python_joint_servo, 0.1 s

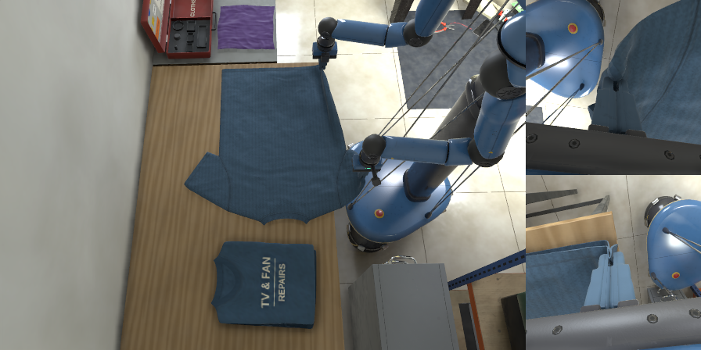R joints 20 -2 84 0 -82 -110, 391 -329 39, 0 0 -100, -100 0 0, 4. L joints -11 -23 105 0 -82 -79, 280 176 56, 0 0 -100, 100 0 0, 3. Torso joints 845. Base. Camera 605 786 1499, 3 -39 -92, -100 1 -3
right.servo_j([0.349, -0.043, 1.470, -0.002, -1.426, -1.918])
right.gripper.move(0.004)
left.servo_j([-0.200, -0.394, 1.827, -0.003, -1.439, -1.374])
left.gripper.move(0.003)
torso.move(0.845)
base.move(0.000, 0.000, 0.000)

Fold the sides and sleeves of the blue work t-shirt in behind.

right.servo_j([0.347, -0.041, 1.477, -0.002, -1.436, -1.917])
right.gripper.move(0.003)
left.servo_j([-0.195, -0.389, 1.877, -0.003, -1.494, -1.380])
left.gripper.move(0.002)
